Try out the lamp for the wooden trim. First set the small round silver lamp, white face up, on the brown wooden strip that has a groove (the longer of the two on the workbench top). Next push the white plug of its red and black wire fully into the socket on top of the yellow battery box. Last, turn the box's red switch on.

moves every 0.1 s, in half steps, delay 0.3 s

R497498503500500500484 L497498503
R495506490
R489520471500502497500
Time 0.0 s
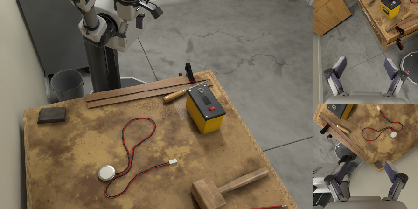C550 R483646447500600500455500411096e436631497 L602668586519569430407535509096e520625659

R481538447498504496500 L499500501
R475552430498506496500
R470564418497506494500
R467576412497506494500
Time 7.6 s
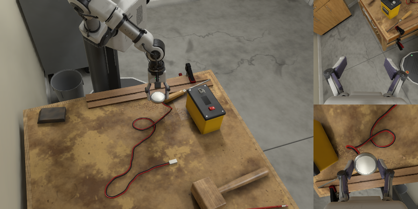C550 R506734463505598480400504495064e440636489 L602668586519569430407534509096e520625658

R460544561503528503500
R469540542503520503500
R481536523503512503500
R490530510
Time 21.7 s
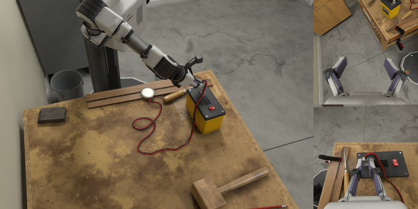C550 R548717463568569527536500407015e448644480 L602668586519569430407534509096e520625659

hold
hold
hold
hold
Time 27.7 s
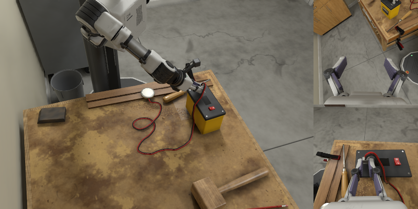C550 R547721463569567529539499408015e447647477 L601668587519569430407535509096e520625659

R500506503
R500500503
hold
hold
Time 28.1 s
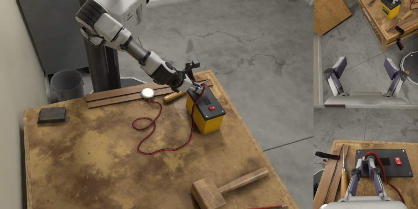C550 R547722463569566529539499408015e447647476 L602668587519569430407534509096e521625658

R499500501
hold
hold
R499498501
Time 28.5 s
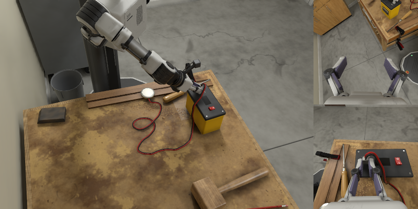C550 R547722463568568529539499408015e448647477 L602668586518569430407534509096e520625658

R499496501
hold
hold
R499496501500500500500
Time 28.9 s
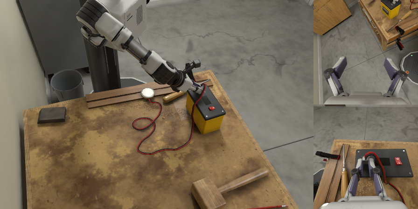C550 R547722463568568529539499408015e448647477 L602668586519569430407534509096e520625659

hold
hold
hold
hold
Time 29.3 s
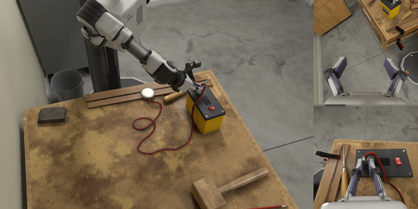C550 R547722463567568529540500408015e448647477 L602668586519569430407534509096e520625659

hold
hold
hold
hold
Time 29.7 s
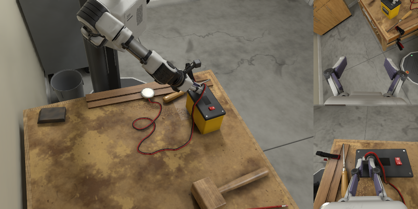C550 R547722463567568529540500408015e448647477 L602668586518569430407534509096e520625659

hold
hold
hold
hold
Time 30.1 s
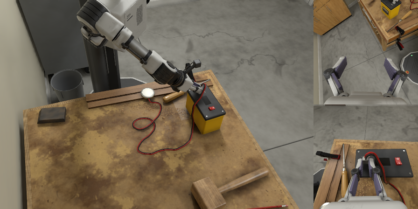C550 R547722463567568529540500408015e448647477 L602668586519569430407534509096e520625659

hold
hold
hold
hold
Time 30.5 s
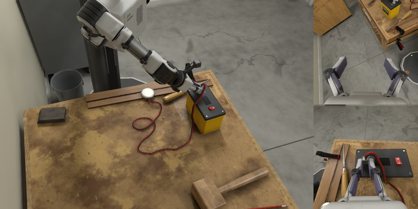C550 R547722463567568529540500408015e448647477 L602668586518569430407534509096e520625659

hold
hold
hold
hold
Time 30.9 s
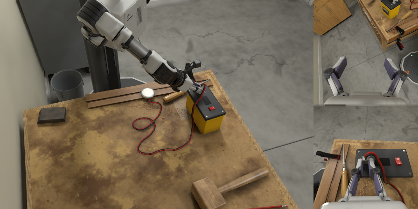C550 R547722463567568529540500408015e448647477 L602668586518569430407534509096e520625659

hold
hold
hold
hold
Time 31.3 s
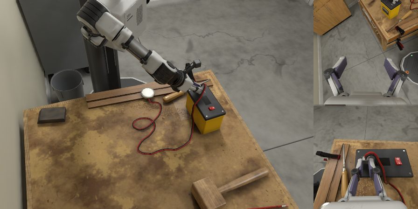C550 R547722463567568529540500408015e448647477 L602668586518569430407534509096e520625659

hold
hold
hold
hold
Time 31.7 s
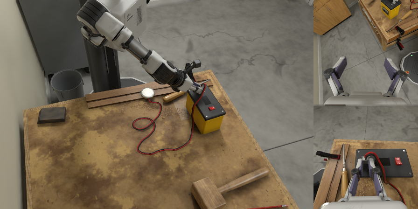C550 R547722463567568529540500408015e448647477 L602668586518569430407534509096e520625659

hold
hold
hold
hold
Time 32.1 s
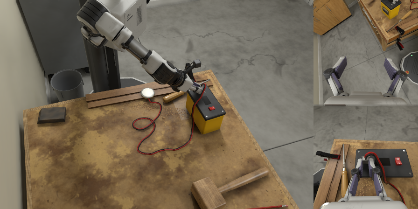C550 R547722463567568529540500408015e448647477 L602668586519569430407534509096e520625659

hold
hold
hold
hold
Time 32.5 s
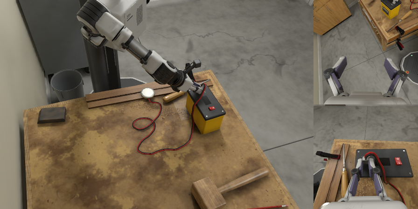C550 R547722463567568529540500408015e448647477 L602668586518569430407534509096e520625659

hold
hold
hold
hold
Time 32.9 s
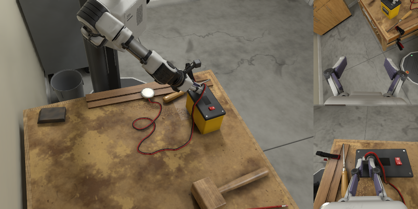C550 R547722463567568529540500408015e448647477 L602668586518569430407534509096e520625659

hold
hold
hold
hold
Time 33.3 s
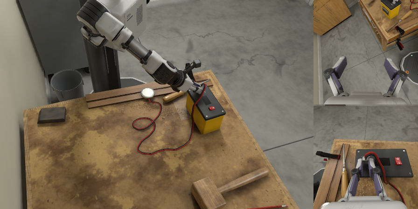C550 R547722463567568529540500408015e448647477 L602668586519569430407534509096e520625659

hold
hold
hold
R499496501500500500519
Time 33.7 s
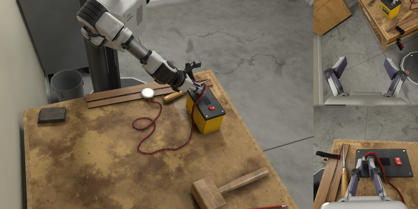C550 R547722463567568529540500408015e448647477 L602668586518569430407534509096e520625659

hold
hold
hold
R494494500
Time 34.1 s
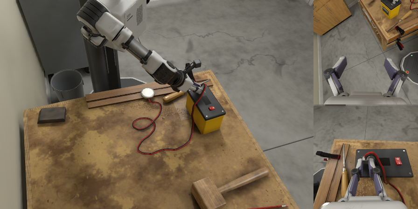C550 R548722463567568529540500408018e448647477 L602668586519569430407534509096e520625659

R487482493
R481468482500502503500
R479458467499506507500
R487454450498512517500
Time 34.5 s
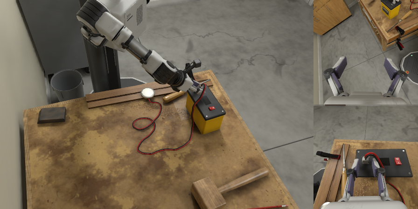C550 R547721462567568529540500408034e448646477 L602668586518569430407534509096e520625659

R503456432495520526500
R524462424493528534500
R543474428491534539500
R557490444490536537500
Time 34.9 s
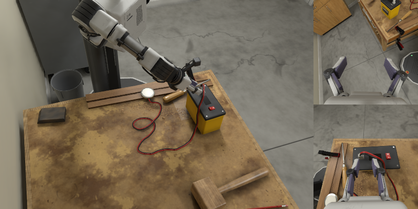C550 R544714455564573525535502406034e444646477 L601668586519569430407535509096e520625659

R564512467488532530500
R557530482488524522500
R541540494492514512500
R524536501496508504500
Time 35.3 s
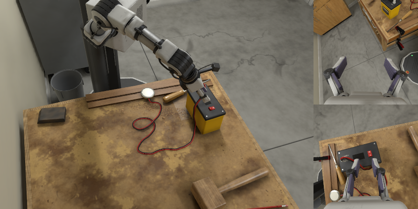C550 R552710442549587510514504401034e460646482 L602668586519569430407534509096e520625658

hold
hold
hold
hold
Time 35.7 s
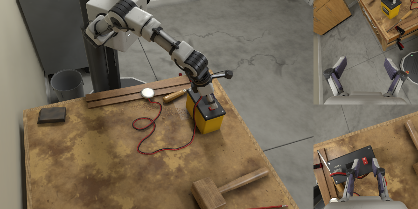C550 R560717440542591502505500400034e473650485 L602668586519569430407534509096e520625659

R499500501
hold
hold
hold
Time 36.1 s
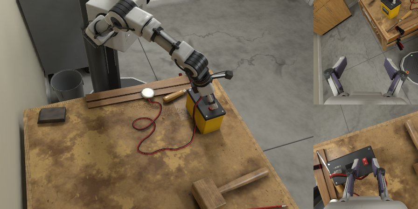C550 R560717441542590502505500400034e474650485 L602668587519569430407534509096e520625659

hold
hold
hold
hold
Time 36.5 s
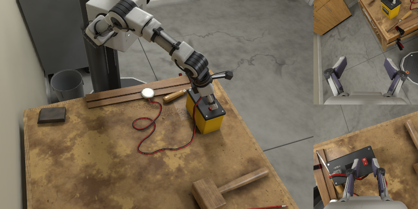C550 R560717440542590502505500400034e474650485 L602668586518569430407534509096e520625659

hold
hold
hold
hold
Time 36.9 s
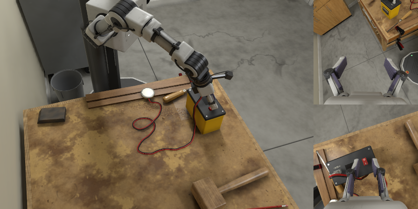C550 R560717440543590502505500400034e474650485 L602668586518569430407534509096e520625659

hold
hold
hold
hold
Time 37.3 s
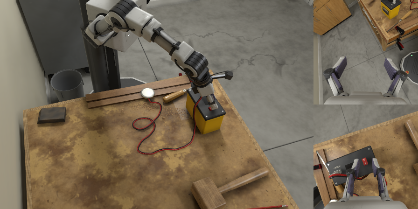C550 R560717440543590502505500400034e474650485 L602668586518569430407534509096e520625659

hold
hold
hold
hold
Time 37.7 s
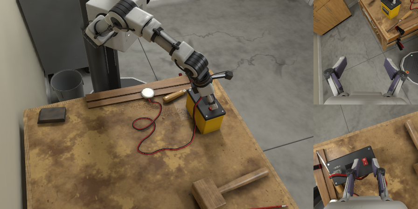C550 R560717440542590502505500400034e474650485 L602668586518569430407534509096e520625659

hold
hold
hold
hold
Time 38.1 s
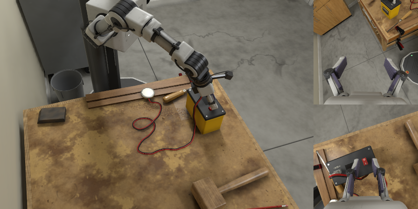C550 R560717440542590502505500400034e474650485 L602668586518569430407534509096e520625659

hold
hold
hold
hold
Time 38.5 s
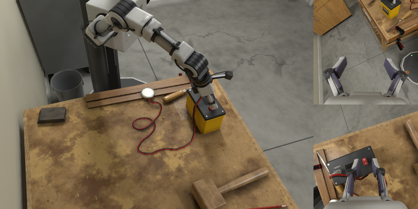C550 R560717440542590502505500400034e474650485 L602668586518569430407534509096e520625659

hold
hold
hold
hold
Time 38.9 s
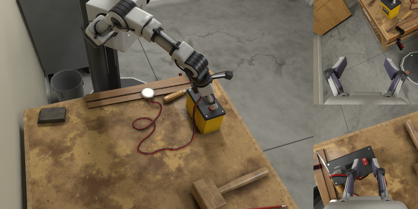C550 R560717440542590502505500400034e474650485 L602668586518569430407534509096e520625659

hold
hold
hold
hold
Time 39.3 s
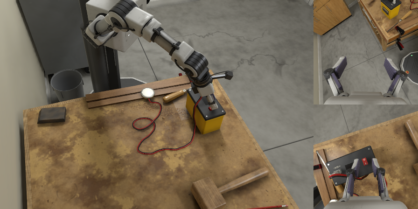C550 R560717440542590502505500400034e474650485 L602668586518569430407534509096e520625659

hold
hold
hold
hold
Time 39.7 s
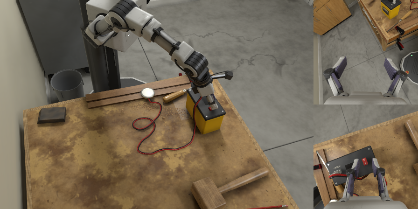C550 R560717440542590502505500400034e474650485 L602668586518569430407534509096e520625659

hold
hold
hold
hold
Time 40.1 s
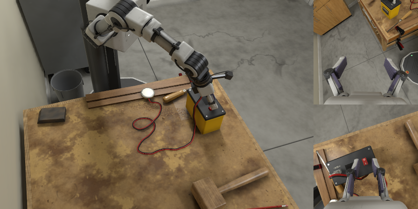C550 R560717440543590502505500400034e474650485 L602668586518569430407534509096e520625659

R499504501500500500466
R499512501
R499518501
R499518501
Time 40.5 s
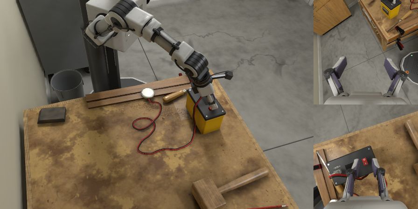C550 R560717440543590502505500400034e474650485 L602668586518569430407534509096e520625659

R497516503
R497514503
R497512503
R499512501
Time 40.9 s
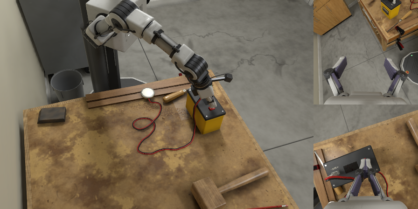C550 R560721440542591502505500400000e474651484 L602668586518569430407534509096e520625659

R499510501
R499510501
hold
hold
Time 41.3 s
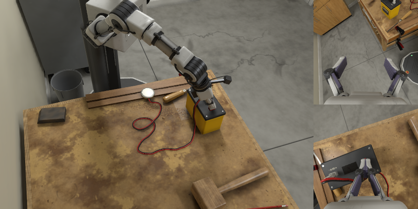C550 R560723440543590502505500400000e475652484 L602668586519569430407534509096e520625659

hold
hold
R493476504500498500540
R483446509500498500540
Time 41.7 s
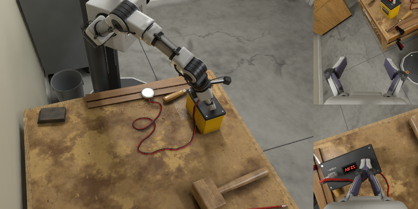C550 R560724440543590502505500400000e475652484 L602668587519569430407534509096e520625659

R471414519500500500540
R459402530499500501540
R448402541499500501540
R445408547500500500540
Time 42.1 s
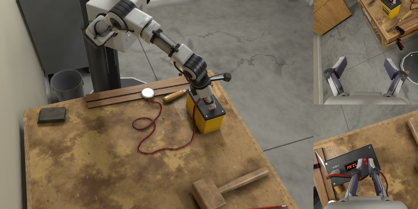C550 R558718441542591502506500400026e473650484 L602668586518569430407534509096e520625659

R448422547501500501531
R453438541
R470464527
R485484513
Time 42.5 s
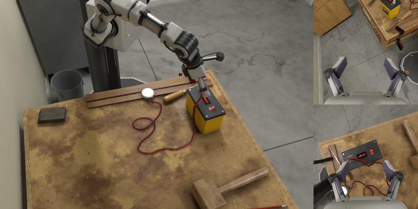C550 R549700449543590502505499400096e462640490 L602668587518569430407534509096e520625659

hold
hold
hold
hold
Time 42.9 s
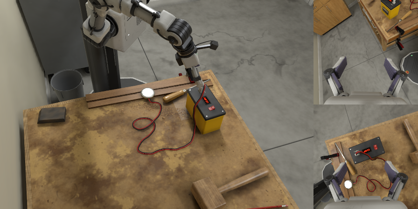C550 R544694453542591502506500400096e455635494 L602668587518569430407534509096e520625659

hold
hold
hold
hold
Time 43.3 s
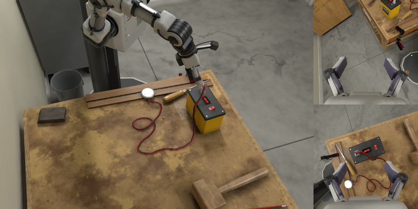C550 R544694453542591502506500400096e455635494 L602668586518569430407534509096e520625659

hold
hold
hold
hold
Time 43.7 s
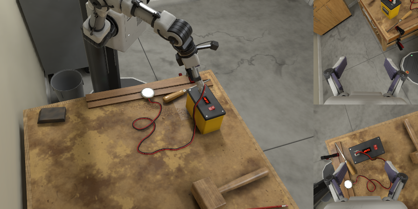C550 R544694453542591502506500400096e455635494 L602668586518569430407534509096e520625659

hold
hold
hold
hold
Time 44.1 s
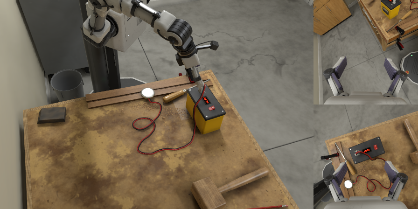C550 R544694453542591502506500400096e455635494 L602668586518569430407534509096e520625659

hold
hold
hold
hold
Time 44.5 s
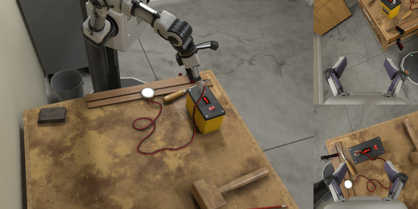C550 R544694453542591502506500400096e455635494 L602668586518569430407534509096e520625659

hold
hold
hold
hold
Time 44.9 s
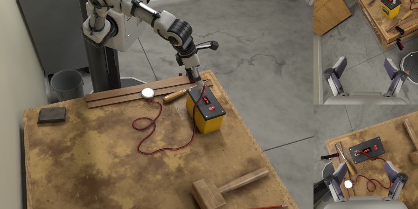C550 R544694453542591502506500400096e455635494 L602668586518569430407534509096e520625659

hold
hold
hold
hold
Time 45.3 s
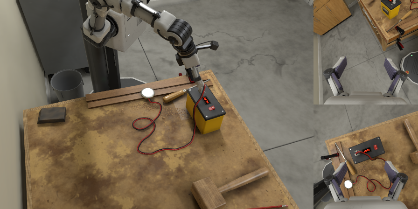C550 R544694453542591502506500400096e455635494 L602668586518569430407534509096e520625659

hold
hold
hold
hold
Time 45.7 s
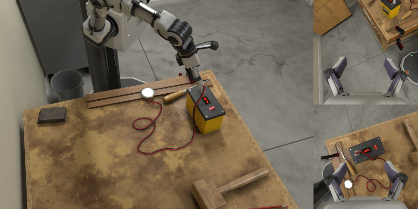C550 R544694453542591502506500400096e455635494 L602668586518569430407534509096e520625659

hold
hold
hold
hold
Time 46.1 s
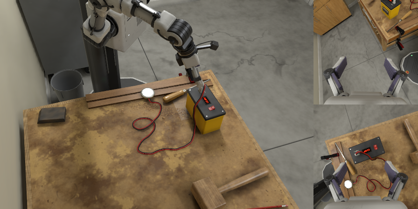C550 R544694453542591502506500400096e455635494 L602668586518569430407534509096e520625659

hold
hold
hold
hold
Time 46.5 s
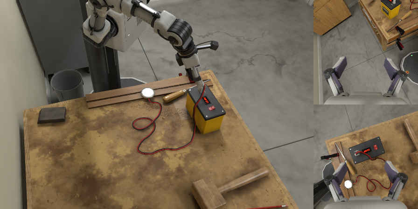C550 R544694453542591502506500400096e455635494 L602668586518569430407534509096e520625659

hold
hold
hold
hold
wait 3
